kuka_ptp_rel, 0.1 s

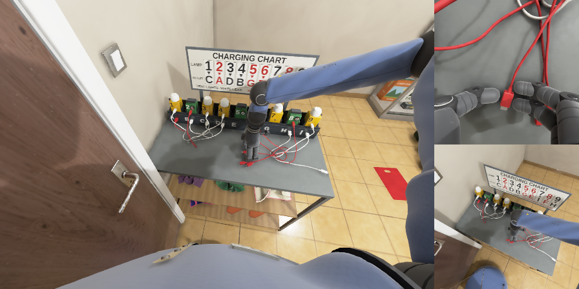R joints 97 34 -119 116 -65 -6 -20, 637 -146 2, 0 1 -100, -99 -17 0, 21, tips 0 -23 158, 15 21 160, -15 21 160. Torso joints 700. Base. Camera 132 -3 709, 62 2 -79, 3 -100 0

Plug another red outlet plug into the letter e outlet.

PTP_REL {A1 0.01, A2 0.10, A3 0.00, A4 0.01, A5 0.01, A6 -0.01, A7 0.10}
GRIP(22.7)
SET_thumb({thumb_x 0.0, thumb_y -1.1, thumb_z 1.2})
SET_index({index_x 0.0, index_y 1.4, index_z 0.7})
